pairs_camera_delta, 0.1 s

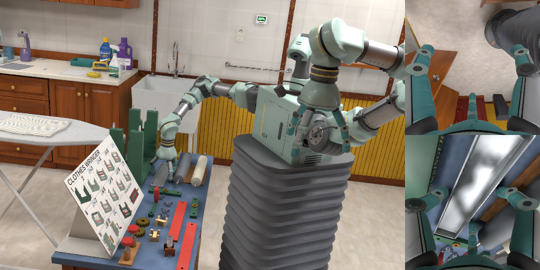R -174 186 1823, -9 93 35, 99 12 -7, 99, tips 0 -58 147, 49 29 147, -49 29 147. L 255 18 911, -8 93 35, -37 -35 86, 142, tips 0 82 147, 71 -41 147, -71 -41 147. Base. Camera 840, 9 -93 -35

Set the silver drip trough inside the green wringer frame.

R: position x=+0 y=+0 z=+0 grip=-6 thumb thumb_x=+0 thumb_y=+5 thumb_z=+0 index index_x=-3 index_y=-2 index_z=+0 middle middle_x=+3 middle_y=-2 middle_z=+0 | L: position x=+0 y=+0 z=+0 | base forward=+0 left=+0 turn_left=+0.0
